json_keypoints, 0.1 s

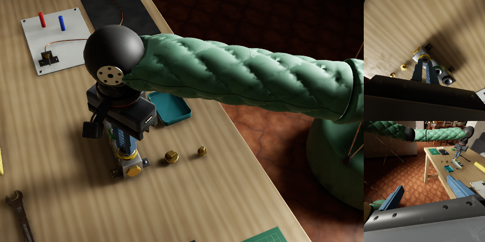R 627 -167 260, 10 92 -38, 97 0 26, 110. L 1032 344 68, 0 0 -100, 64 -77 0, 11. Camera 1066 825 693, -18 -62 -76, -97 25 2
{"right": {"points": [614.9, -277.4, 304.9, 564.4, -166.8, 242.9, 690.1, -167.2, 276.3]}, "left": {"points": [1031.9, 344.5, 187.5, 1041.9, 332.4, 67.6, 1022.2, 356.1, 67.5]}}

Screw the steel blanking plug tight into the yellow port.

{"right": {"points": [614.8, -277.3, 305.1, 564.4, -166.7, 243.1, 690.0, -167.1, 276.5]}, "left": {"points": [1032.5, 344.0, 187.1, 1034.8, 334.2, 67.1, 1029.9, 353.6, 67.1]}}
